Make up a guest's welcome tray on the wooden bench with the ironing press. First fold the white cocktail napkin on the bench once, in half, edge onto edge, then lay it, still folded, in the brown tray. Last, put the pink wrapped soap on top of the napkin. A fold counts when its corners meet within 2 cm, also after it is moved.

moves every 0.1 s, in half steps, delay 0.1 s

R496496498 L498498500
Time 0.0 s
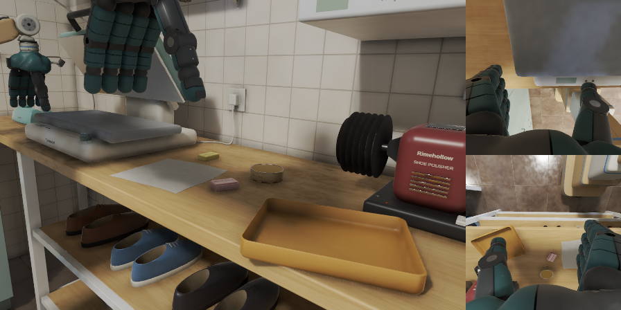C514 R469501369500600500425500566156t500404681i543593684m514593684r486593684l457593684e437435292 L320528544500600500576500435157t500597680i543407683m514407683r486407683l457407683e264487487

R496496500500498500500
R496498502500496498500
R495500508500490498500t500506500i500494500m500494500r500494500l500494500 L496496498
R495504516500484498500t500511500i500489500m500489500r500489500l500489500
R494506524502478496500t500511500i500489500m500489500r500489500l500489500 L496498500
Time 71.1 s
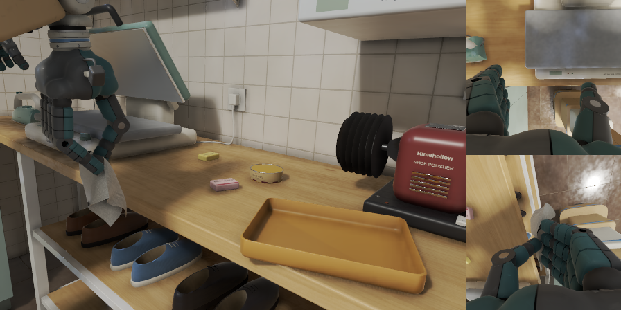C514 R437535386505599510423510437000t500483678i543505682m514505682r486505682l457505682e403497307 L312494530527591531576500435157t500597680i543407683m514407683r486407683l457407683e216446487

hold
hold
hold
hold
R502498496
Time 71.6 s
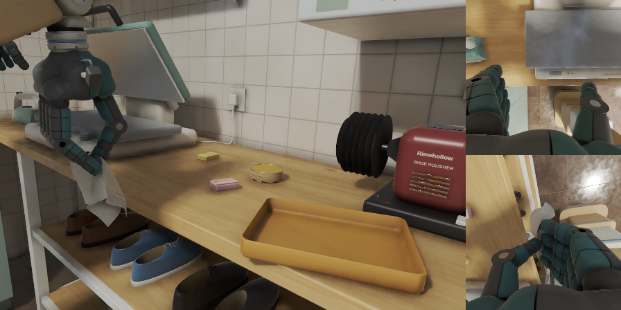C514 R436535386505599510423510437000t500483678i543505682m514505682r486505682l457505682e401498308 L312494530527591531576500434157t500597680i543407683m514407683r486407683l457407683e216446487

R504500496
hold
R502498496
R500498496502500498500
hold
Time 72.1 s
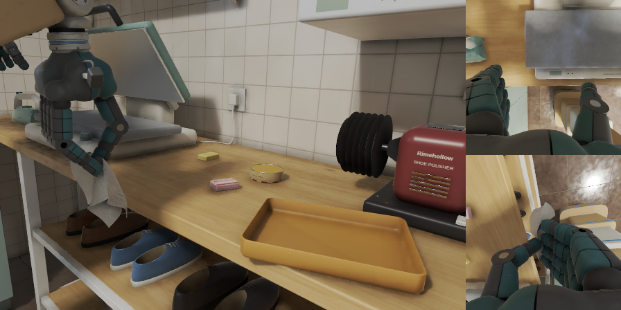C514 R437536386505599510423510437000t500483678i543505682m514505682r486505682l457505682e402497307 L312494530527591531576500434157t500597680i543407683m514407683r486407683l457407683e216446487

hold
R502500500
R504506504
R507514511
R511522515
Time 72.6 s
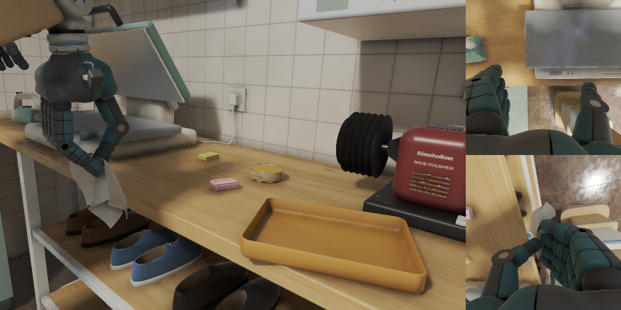C514 R437537387506599511423511437000t500483678i543505682m514505682r486505682l457505682e401498308 L312494530527591531576500434157t500597680i543407683m514407683r486407683l457407683e216446487

R512524521
R516524523
R520518524
R522512526
R524508526
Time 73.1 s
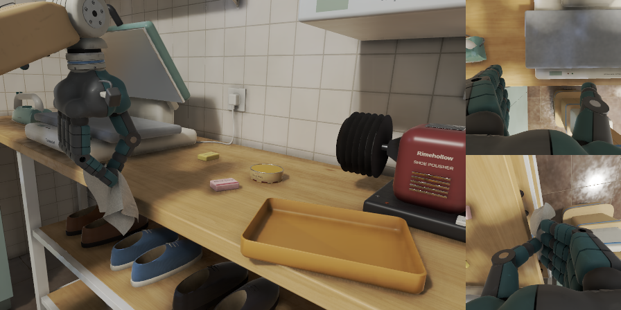C514 R441543393505599511423511437000t500483678i543505682m514505682r486505682l457505682e398503317 L312494531527591531576500434157t500597680i543407683m514407683r486407683l457407683e216446487

R526506528
R526504528
R526504528
R526506528500500500500
R526508526
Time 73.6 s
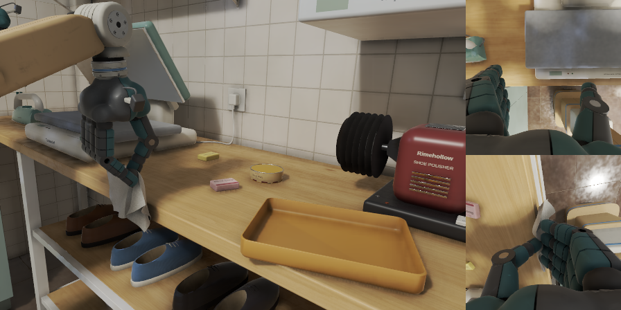C514 R448546401505599511423511437000t500483678i543505682m514505682r486505682l457505682e402504327 L312494531527591531576500434157t500597680i543407683m514407683r486407683l457407683e216446487

R526508526500498498500
R526508526
R524508528
R524510526500498500500
R526510526
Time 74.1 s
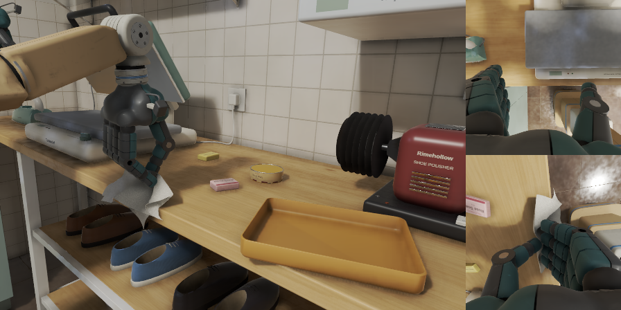C514 R455549409505599510423511437000t500483678i543505682m514505682r486505682l457505682e405504337 L312494530527591531576500434157t500597680i543407683m514407683r486407683l457407683e216445487

R526508526502498500500
R524508526502496498500
R524506526500496498500
R522504524500496498500
R522502524500496500500
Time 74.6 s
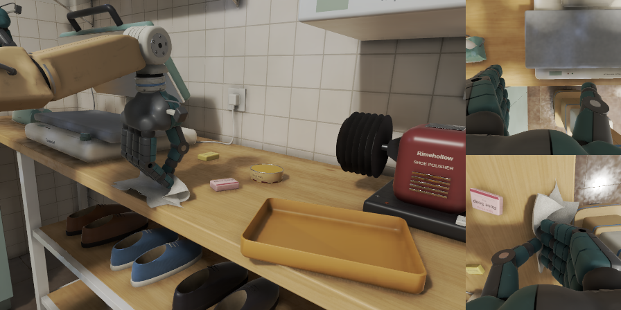C514 R463552418505599510426510434000t500483678i543505682m514505682r486505682l457505682e410503347 L312494530527591531576500434157t500597680i543407683m514407683r486407683l457407683e216445487

R520502522500494500500
R519502518
R513500511502498498500
R508498507502498498500
hold
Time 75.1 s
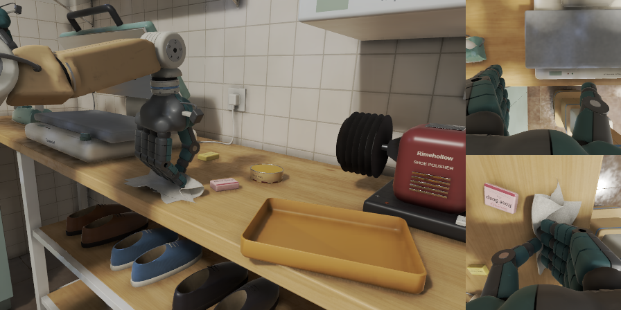C514 R467553423504599510428510431000t500483678i543505682m514505682r486505682l457505682e413501352 L312494531527591531576500434157t500597680i543407683m514407683r486407683l457407683e215445487

hold
hold
R500498500t500504499i500499500l500499500
R502500502500498500500t500501500i500504500m500504500r500504500l500504500
R502500504t500495501i500512501m500512501r500512501l500512501
R502498504500498500500t500492502i500515501m500515501r500515501l500515501
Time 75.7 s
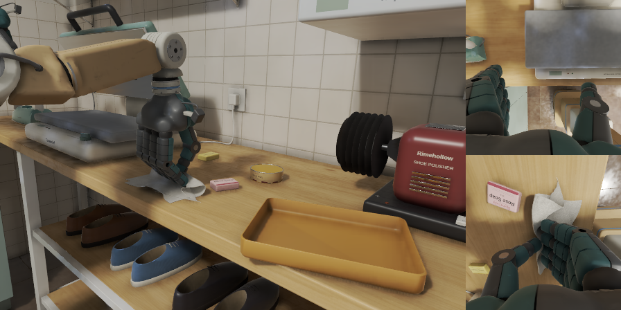C514 R468553424505599511429511431000t500483679i543506683m514506683r486506683l457506683e413501353 L312494530527591531576500434157t500597680i543407683m514407683r486407683l457407683e215445487

R504498506500496500500i500512501m500512501r500512501l500512501
R505498508t500497501i500504500m500504500r500504500l500504500
R509496513500498500500t500494501i500506500m500506500r500506500l500506500
R513494515t500497500i500503500m500503500r500503500l500503500
R517488517502498500500t500492500i500508500m500508500r500508500l500508500
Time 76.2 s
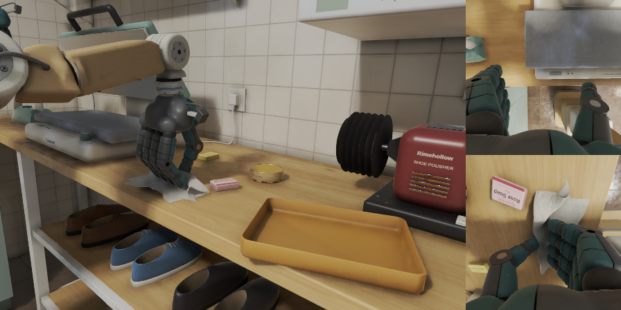C514 R469553427504599511430511429018t500477680i543520683m514520683r486520683l457520683e414500356 L312494530527591531576500434157t500597680i543407683m514407683r486407683l457407683e215445487

R517476517t500490500i500509500m500509500r500509500l500509500
R511462507
R502450496t500498500i500501500m500501500r500501500l500501500
R488444479500498500500t500495500i500504500m500504500r500504500l500504500
R475440464500496500500t500493500i500506500m500506500r500506500l500506500
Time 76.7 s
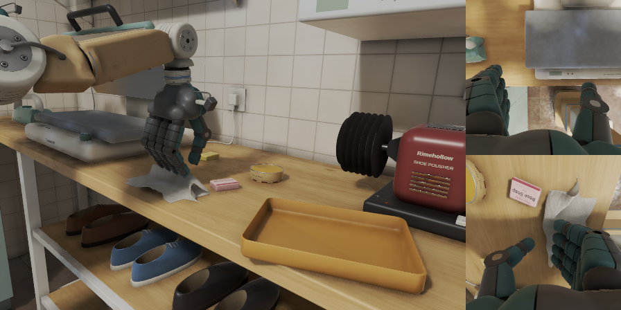C514 R472544430504599511431511428036t500468680i543530684m514530684r486530684l457530684e418496358 L312494531527591531576500434157t500597680i543407683m514407683r486407683l457407683e215445487

R468444453500494500500
R468448451500494500500
R475460460500496502500
R482474473
R491486485
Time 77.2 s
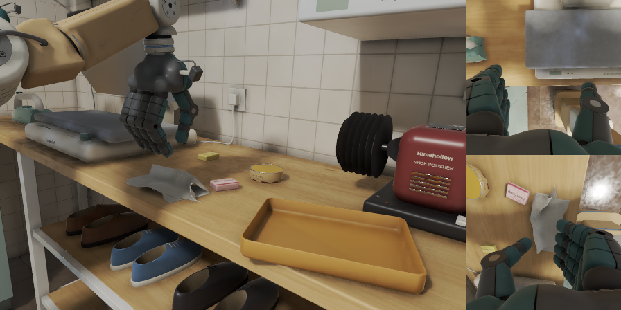C514 R464532421505599512434512425049t500461680i543536684m514536684r486536684l457536684e419497348 L312494530527591531576500434157t500597680i543407683m514407683r486407683l457407683e215445487

hold
hold
hold
R500498496498456496500t500503500i500497500m500497500r500497500l500497500
R500498496497412490500t500509500i500491500m500491500r500491500l500491500
